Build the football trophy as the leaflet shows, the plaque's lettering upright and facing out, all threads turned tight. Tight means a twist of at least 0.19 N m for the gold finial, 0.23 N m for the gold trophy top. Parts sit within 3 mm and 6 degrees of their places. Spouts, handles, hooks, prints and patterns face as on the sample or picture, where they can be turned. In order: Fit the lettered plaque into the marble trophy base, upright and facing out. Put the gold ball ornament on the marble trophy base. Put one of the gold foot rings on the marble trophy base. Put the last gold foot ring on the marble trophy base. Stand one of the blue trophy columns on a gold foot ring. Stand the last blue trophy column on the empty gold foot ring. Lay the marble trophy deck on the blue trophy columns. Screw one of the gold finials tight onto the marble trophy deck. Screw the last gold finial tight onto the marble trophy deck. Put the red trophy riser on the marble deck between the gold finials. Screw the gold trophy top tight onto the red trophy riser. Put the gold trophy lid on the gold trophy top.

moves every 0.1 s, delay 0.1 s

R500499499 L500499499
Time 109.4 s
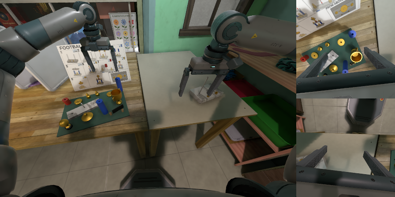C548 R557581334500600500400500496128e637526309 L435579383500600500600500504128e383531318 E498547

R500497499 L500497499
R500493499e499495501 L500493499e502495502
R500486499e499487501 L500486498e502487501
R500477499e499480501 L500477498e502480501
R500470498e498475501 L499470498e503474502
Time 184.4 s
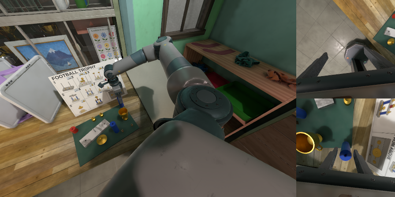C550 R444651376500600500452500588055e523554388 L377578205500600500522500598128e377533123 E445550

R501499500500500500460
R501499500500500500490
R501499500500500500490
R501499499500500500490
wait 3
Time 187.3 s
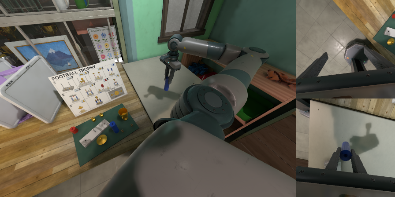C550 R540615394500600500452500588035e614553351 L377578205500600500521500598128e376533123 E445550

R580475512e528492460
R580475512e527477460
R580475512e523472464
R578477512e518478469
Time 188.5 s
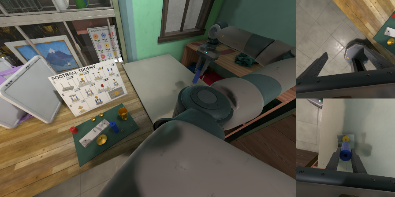C550 R593605403501600500452501588035e629543327 L376578205500600500522500598128e376533123 E445550

hold
R500503499
R500507499
R500510499
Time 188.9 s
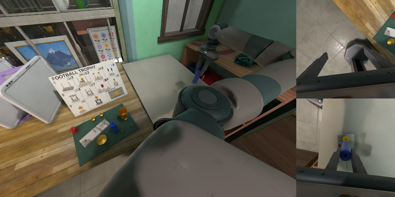C550 R593605403501600500452501588035e629544327 L376578205500600500522500598128e376533123 E445550

R500509499
R500506498
R501503498
hold
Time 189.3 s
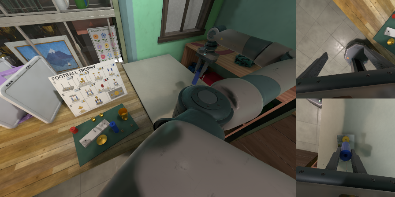C550 R593608403501600499452501588035e629545327 L376578205500600500522500598128e376533123 E445550

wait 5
R500498498
hold
hold
hold
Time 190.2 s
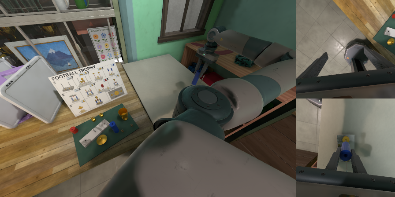C550 R593609403501600500452501588035e629545327 L376578205500600500522500598128e376533123 E445550

R500509499
R501521499
R501536499
R501546498e500512499 Le500500500
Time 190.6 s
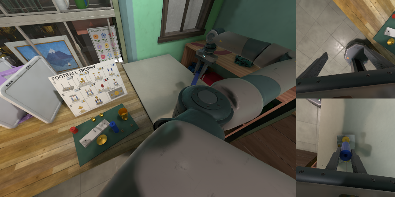C550 R593611403501600500452501588035e629545327 L376578205500600500521500598128e376533123 E445550

R501552498e500515500 Le500500500
R501554498e499516502
R501553499e498516503
R501550499
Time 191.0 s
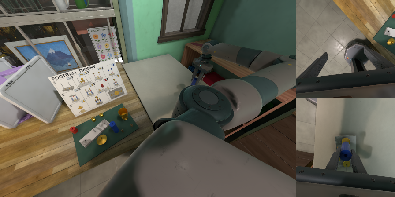C550 R593628403500600499452501588035e629548327 L376578205500600500522500598128e376533123 E445550

R500540499
R501530498501500500512
R500518498
hold
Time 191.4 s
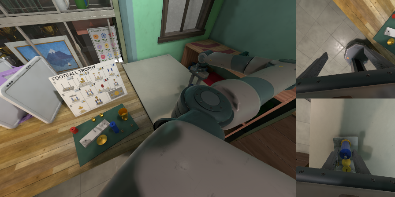C550 R593641403500600500452500588047e628553329 L376578205500600500522500598128e376533123 E445550

hold
hold
hold
hold
R501499499
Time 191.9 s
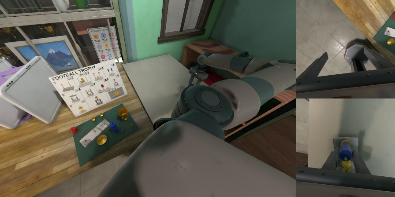C550 R593643403500600500452500588047e628553329 L376578205500600500521500598128e376533123 E445550

R501492499
R501481499
R496464496500500500508e503491495
R488448492e504488493
R472445484e503488495
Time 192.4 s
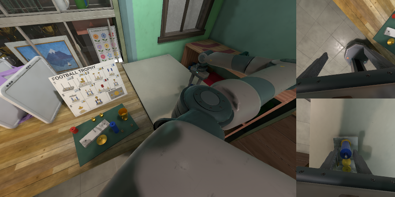C550 R593639403500600500452500588055e629552328 L376578205500600500522500598128e376533123 E445550

R454454474e500490500
R439472465e497494506
R430488460e494498512
R426500457e491501518
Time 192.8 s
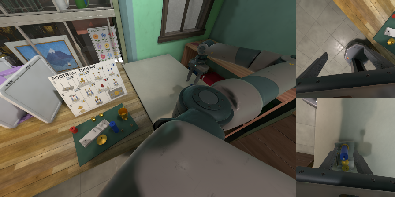C550 R581624397500600501452500588055e629548327 L376578205500600500522500598128e376533124 E445550

R424505456e486503526
R422507456e482501534
R422508455e477501540
R422508456e469503548
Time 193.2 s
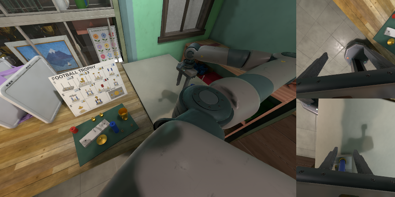C550 R561624386501600501452500588055e626548334 L376578205500600500522500598128e376533123 E445550

R422508455e463502554
R422508456e454503560
R423508456
R423508456
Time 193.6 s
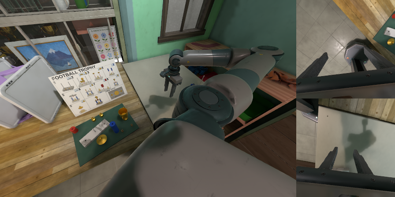C550 R534627371501600501452500588055e615549349 L376578205500600500522500598128e376533123 E445550

R423508456
R423508456
R423508456
R423507455e393504555
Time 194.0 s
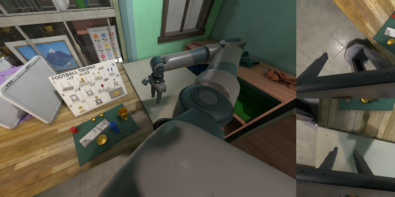C550 R511630358501600501452500588055e593549370 L377578205500600500522500598128e376533123 E445550

R423507455e385504546
R423507455e381503536
R423508456
R423508456
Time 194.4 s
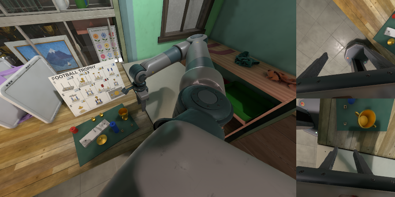C550 R487632344501600501452500588055e559550386 L377578205500600500522500598128e377533123 E445550

R423508456
R425508456e392511495
R428509458e401511488
R437511463e417510485
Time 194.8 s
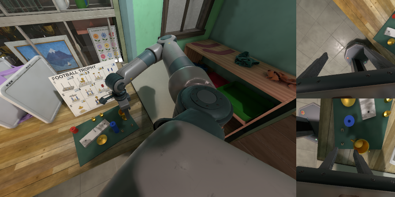C550 R464635331501600501452500588055e523553388 L377578205500600500522500598128e377533123 E445550

R451513471e438512485
R467512480e460510489
R483508489e478506493
hold
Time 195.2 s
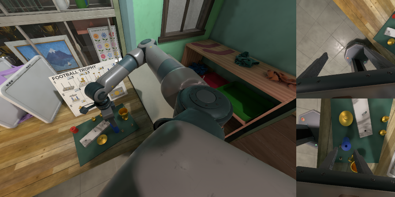C550 R447639321501600500452500588055e501556384 L377578205500600500522500598128e378533123 E445550

hold
hold
hold
hold
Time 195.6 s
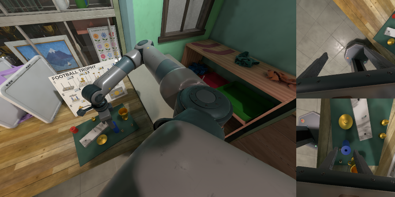C550 R445640320500600500452500588055e498556383 L377578205500600500521500598128e377533123 E445550

hold
hold
R502500502
hold
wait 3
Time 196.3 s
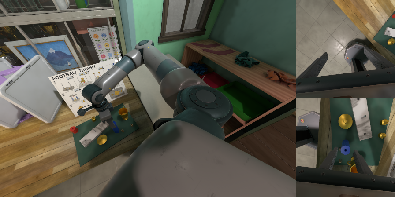C550 R445640320500600500452500588055e499557383 L377578205500600500522500598128e377533123 E445550

R501507500
R502515500
R502524500
R502528500
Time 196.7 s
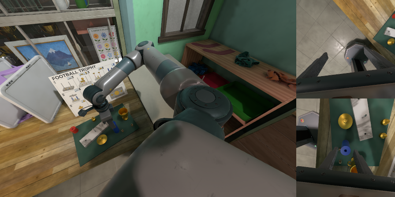C550 R445643320500600500452500588055e499558383 L377578205500600500522500598128e377533123 E445550

R502526500
R502521500
R501513500
hold
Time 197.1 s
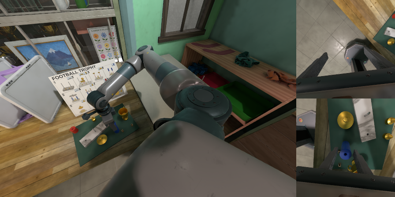C550 R445650320500600500452500588055e499563382 L377578205500600500522500598128e377533123 E445550

hold
R501500500500500500460
R501499500500500500460
R501499500500500500460
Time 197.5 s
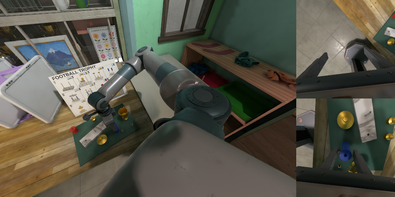C550 R445652320500600500452500588038e499564382 L377578205500600500522500598128e377533123 E445550

R501499500500500500490
R501499500500500500490
R502499500500500500490
hold
hold
R501499500
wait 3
R501487500
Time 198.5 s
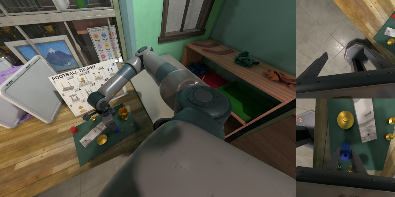C550 R445652320501600500452500588035e499564382 L377578205500600500522500598128e377533123 E445550

R501473500
R502453501e502469505
R505437502
R516429508
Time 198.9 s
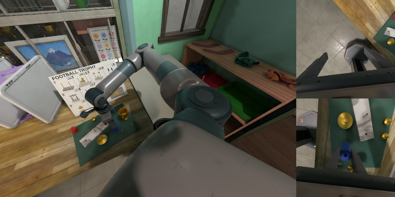C550 R445645320500600500452500588035e499561383 L377578205500600500522500598128e377533123 E445550

R529428515
R547441526
R561457534e580473514
R571472540
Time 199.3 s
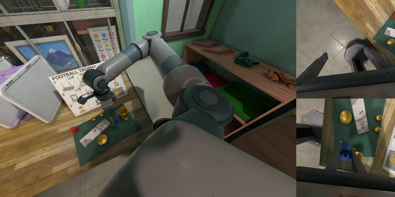C550 R451624324500600500452500588035e508547387 L377578205500600500522500598128e378533123 E445550

R575481543
R576485543
R577487543
R577488543
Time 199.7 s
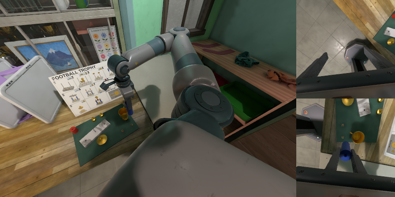C550 R475617339500600500452500588035e539544389 L377578205500600500522500598128e377533123 E445550

R577488543
R577488544
R577488543
R577487544e593513443
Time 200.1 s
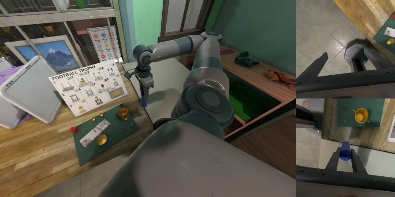C550 R498613352500600500452500588035e575546380 L377578205500600500521500598128e377533123 E445550

R577487543e583515441
R577487543e572518440
R577488543e560517442
R577488544e551515445
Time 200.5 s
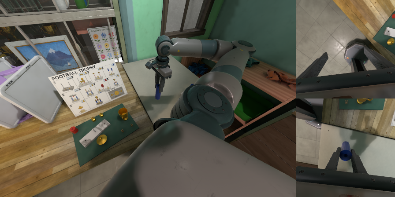C550 R518609365500600500452500588035e603550363 L377578205500600500522500598128e376533123 E445550

R577488544e544506448
R577488544e536497453
R577487544e532483457
R577487544
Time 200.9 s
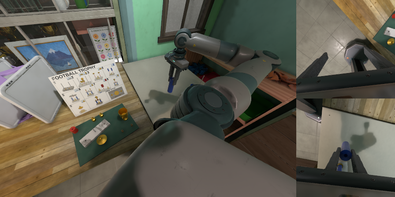C550 R544606380500600499452500588035e618553346 L377578205500600500522500598128e376533123 E445550

R577487544e519477468
R577486545e514477475
R577486545e510482482
R577487545
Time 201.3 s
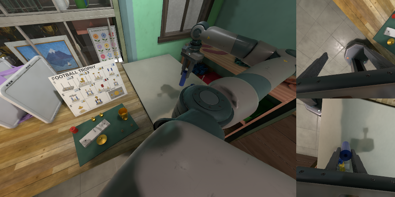C550 R564602392500600499452501588035e625547335 L376578205500600500522500598128e376533123 E445550

R577486545
R577487545e498493503
R577487545e495496509
R576488545e491496516
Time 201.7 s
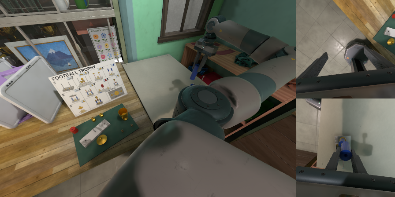C550 R590598408499600499452500588035e627543332 L376578205500600500522500598128e376533123 E445550

R575490544e488495521
R571502542e485495525
R564514537e484500527
R547525527
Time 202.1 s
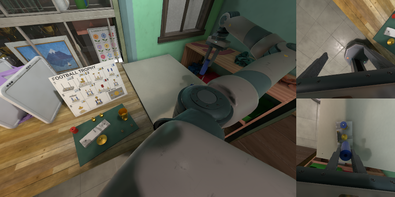C550 R613597421499600499452500588035e624543337 L376578205500600500522500598128e376533123 E445550

R529528517
R514522508
R506512503
hold
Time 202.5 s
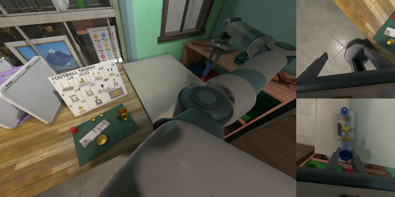C550 R622605427500600500452500588035e621544342 L376578205500600500522500598128e376533123 E445550

hold
hold
hold
hold
hold
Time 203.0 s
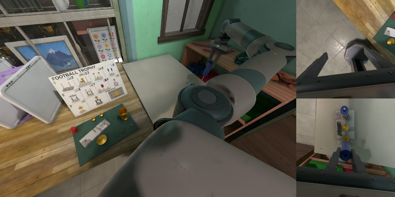C550 R622605427501600500452500588035e620544342 L376578205500600500521500598128e376533123 E445550

R499498497
hold
hold
hold
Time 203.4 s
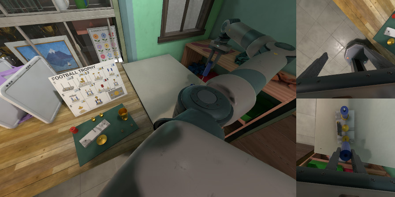C550 R622605427501600500452500588035e621544342 L376578205500600500522500598128e376533123 E445550

hold
R500503498
R499506498
R499509498
R499508498
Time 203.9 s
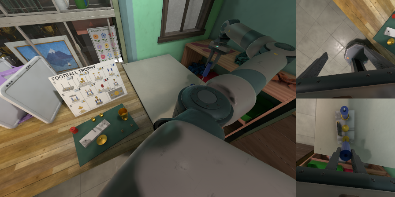C550 R622607427501600500452500588035e621544342 L376578205500600500521500598128e376533123 E445550

R500505498
hold
R501500498500500501500
hold
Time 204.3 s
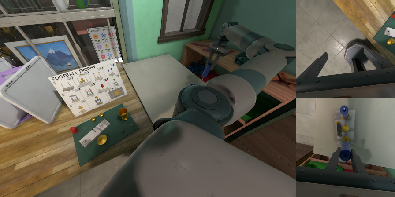C550 R622609427501600500452500588035e621545342 L376578205500600500522500598128e376533123 E445550

hold
hold
R500509499
R500520499
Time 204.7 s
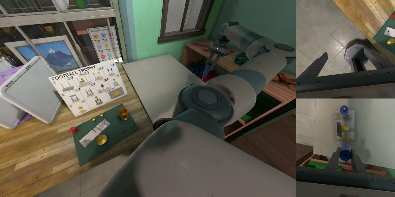C550 R622609427500600500452500588035e621545342 L376578205500600500522500598128e376533123 E445550

R500535499e500513501 Le500500500
R500545498e499516501 Le500500501
R500552498e499518501
R500554498e498519502
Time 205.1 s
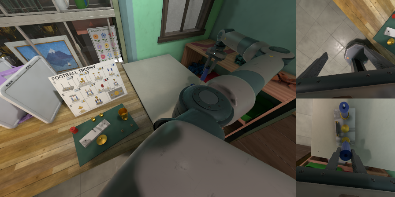C550 R622619427500600500452500588035e621548342 L376578205500600500521500598128e376533123 E445550

R500553498
R500549498
R500540498
R500529498500500500511
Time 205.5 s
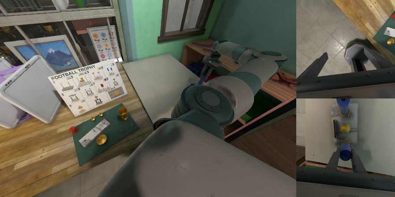C550 R622635427500600500452500588035e620552343 L376577205500600500522500598128e376533123 E445550

R500517498
hold
hold
hold
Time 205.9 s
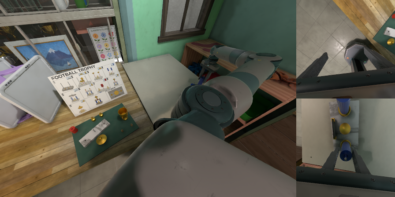C550 R622641427500600500452500588046e619554344 L376577205500600500522500598128e376532123 E445550

hold
R501486499
R500472499
R495452496e506487493
R487440492500500500531e509484488 Le499501500
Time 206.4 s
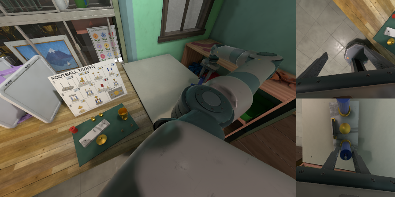C550 R622640427500600500452500588046e619553344 L376577205500600500522500598128e376532123 E445550

R468441483500498500500e512485483
R451453474500497500500e514487478
R435472467500496500500e513491479
R426489463500496500500e510495483
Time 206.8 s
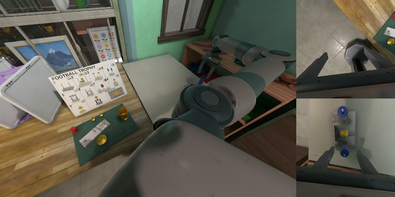C550 R617625424500600500451500587077e623549339 L376578205500600500521500598128e376534123 E445550

R421501460499495500500e506499489
R420506459499495501500e503500495
R419508458499495501500e499502501
R419509458499495501500e496503507
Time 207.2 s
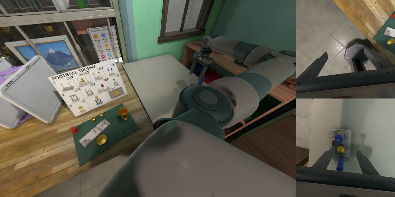C550 R592621412501600501447500585077e625548334 L376578205500600500522500598128e376533124 E445550

R418509458499495501500e492502514
R418509458499495501500e488500521
R418509458499495501500e484500526
R418509458499495501500e479501532
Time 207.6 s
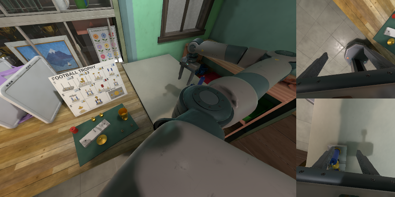C550 R570623402501600501443500582077e624549338 L376578205500600500521500598128e376534123 E445550

R418509458499495501500e472502539
R418509458499495501500e467501544
R419509459500495501500e460502548
R420509459500495501500
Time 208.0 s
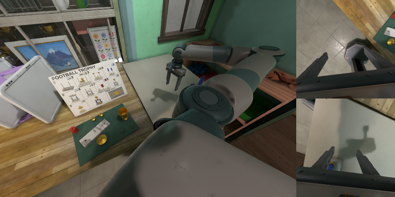C550 R542627388501600500438501579077e616549348 L377578205500600500522500598128e376533123 E445550

R420509459500495501500
R420508459499495501500
R420508459499495501500
R420508459499495501500
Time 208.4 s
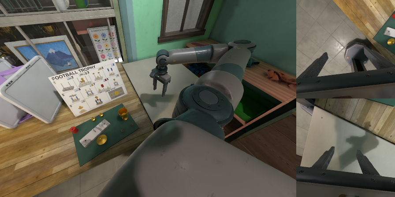C550 R518630376501600501434500575077e600549365 L377578205500600500522500598128e376534123 E445550

R420508459499495501500
R420509459499495501500e407503545
R420509459500495501500
R420508460500495501500
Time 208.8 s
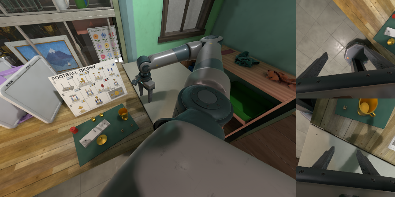C550 R493632363501600500430501572077e575549380 L377578205500600500522500598128e376533123 E445550

R421508460500495501500
R421508459500495501500e395506514
R421508459500495501500
R420508459500495501500
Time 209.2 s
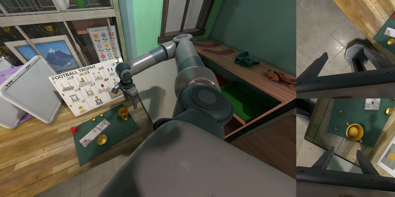C550 R469635351501600500427501568077e543551388 L377578205500600500522500598128e377533123 E445550

R420508460500495501500
R420508460500495501500e403508484
R421509460500496501500
R422511461500496501500
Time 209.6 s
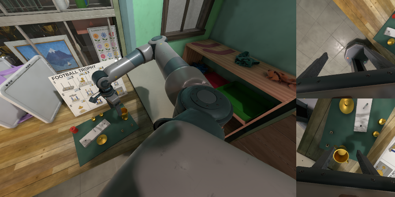C550 R444638339501600500423501564077e512553387 L377578205500600500522500598128e377533123 E445550

R427518463500496501500
R435526467500496501500
R453532476
R472533485500498501500
